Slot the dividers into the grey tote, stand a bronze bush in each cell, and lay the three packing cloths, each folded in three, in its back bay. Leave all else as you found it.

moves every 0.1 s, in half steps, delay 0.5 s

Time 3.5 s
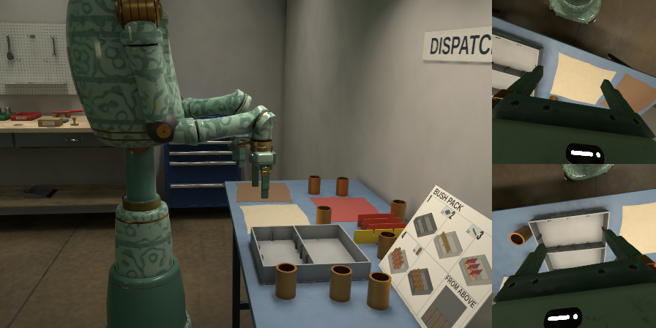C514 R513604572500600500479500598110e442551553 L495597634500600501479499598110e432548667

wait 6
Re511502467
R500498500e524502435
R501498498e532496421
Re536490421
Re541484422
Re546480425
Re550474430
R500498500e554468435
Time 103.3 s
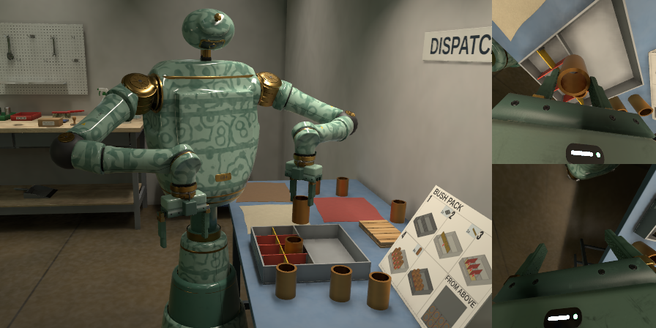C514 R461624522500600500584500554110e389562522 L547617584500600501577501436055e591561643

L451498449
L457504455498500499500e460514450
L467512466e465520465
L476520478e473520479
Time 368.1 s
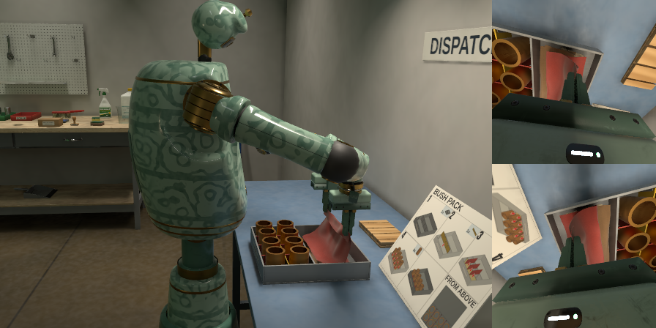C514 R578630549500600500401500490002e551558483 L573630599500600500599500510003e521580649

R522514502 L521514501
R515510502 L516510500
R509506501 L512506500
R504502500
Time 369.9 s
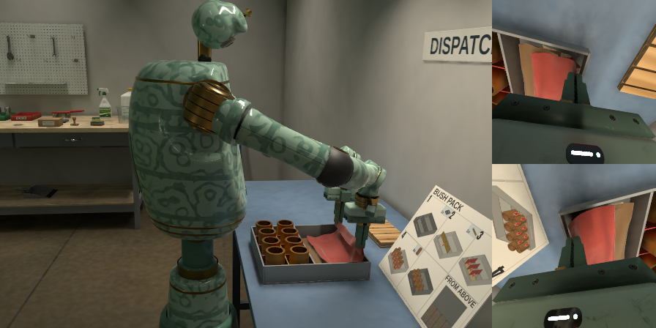C514 R586640550493600500401493490002e550564493 L581640600492600499599508510003e525580640

R469508497498500518500 L469508497498500518500
R469508497498500518500 L469508497498500518500
R472508497498500515500 L472510497497500517500
R478510498499500513500 L476512497499500513500
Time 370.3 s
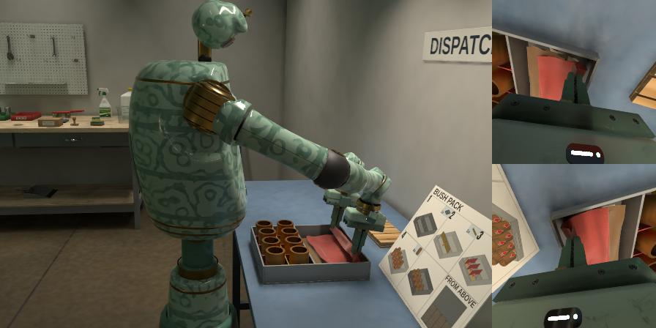C514 R583644549480598499403480490002e550566497 L577644600480598499597520510003e526580636

R487514499500500504500 L487514499500500504500
R496518500500500496500 L497516501500500496500
R503516499501500487500 L502514501501500487500
R507512500502500482500 L504512500502500482500
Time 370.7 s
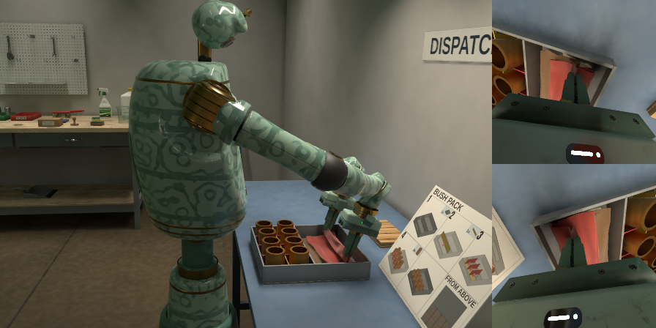C514 R576646549468595498406468490002e549568499 L571645599468595497594532510003e526581635

R506508501502500482500 L504510500502500482500
R504506500501500487500 L504506500500500488500
L503502499500500493500
hold
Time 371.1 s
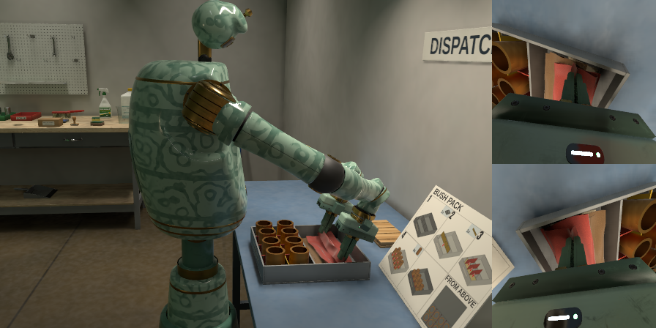C514 R573649549464593497407464490002e548570501 L568649599464593497593536510003e525582634

hold
hold
R498498499500500500510 L500500500500500500510
hold
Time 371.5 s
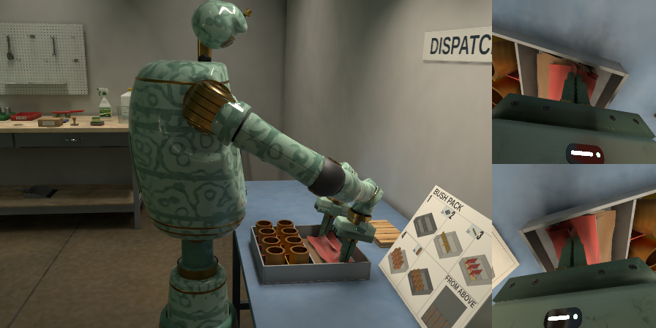C514 R575651549475597498404475490002e547570497 L569651599475597498596525510003e522584637

R500500500
hold
R499500502500500500509 L498498499500500500509
hold
R498498499
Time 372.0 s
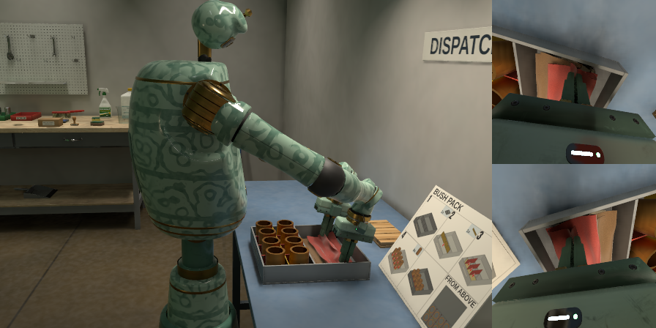C514 R575651549476597498404476490012e547570496 L570651599476597498597524510013e522585637

L499500502
R500498500501500498500 L499500502501500498500
R500498500500500496500 L500498500500500496500
R498498499501500491500 L498498499501500491500
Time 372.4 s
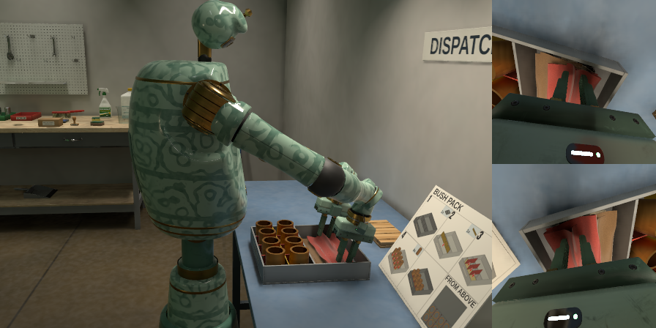C514 R575651549476597498404476490021e547571496 L570651599476597498597524510022e522585637

R498496499501502487500 L497496501501500487500
R497494498500502484500 L497494501502500485500
R497490498502500482500 L496490500500500484500e479512520
R497488501502500482500 L496488500502500482500
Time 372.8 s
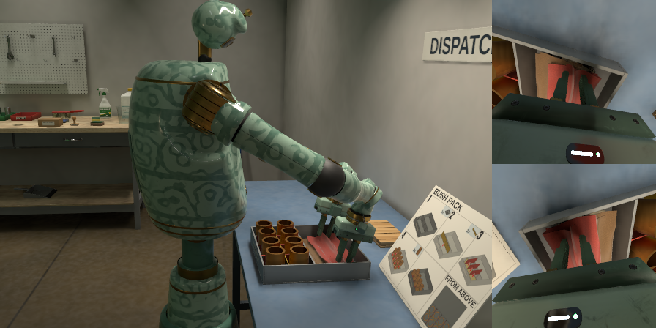C514 R575651549476597498403476490021e547570496 L569651599476597498597524510022e522585638

R497486501502500482500 L496488500502500482500
R497488501502500485500 L497490501501500487500
R497490501502500489500 L498492499502500489500
R498494499501500494500 L498494499
